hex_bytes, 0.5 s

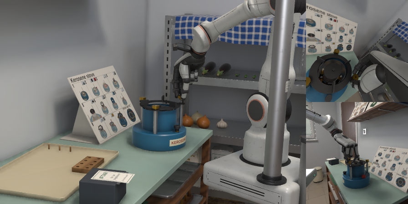R 127 401 2017, -5 100 -2, -31 1 95, 19, tips 21 46 176, 33 86 178, 8 87 178, -15 61 80, -31 59 72. Base. Camera 607, 0 21 98, 100 -2 0

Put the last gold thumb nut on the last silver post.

7F47F987F800800800F7E800800800800800800800800800800800800800800800800800800
